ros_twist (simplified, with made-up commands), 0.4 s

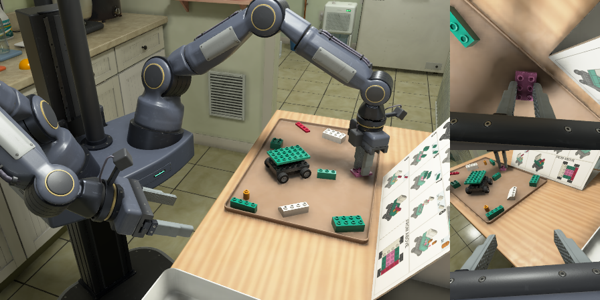R 467 -112 131, 33 80 -50, 92 -38 0, 87. L 576 424 26, 0 0 -100, 85 -53 0, 24. Base. Camera 936 -464 609, -60 62 -51, 72 69 -1

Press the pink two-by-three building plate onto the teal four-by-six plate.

right_twist: {linear: {x: 0.000, y: 0.000, z: 0.000}, angular: {x: 0.00, y: 0.00, z: 0.00}}
right_gripper: {position: 0.087}
left_twist: {linear: {x: -0.107, y: -0.084, z: 0.133}, angular: {x: -0.01, y: 0.01, z: 0.04}}
left_gripper: {position: 0.000}
cmd_vel: {linear: {x: 0.000, y: 0.000}, angular: {z: 0.000}}
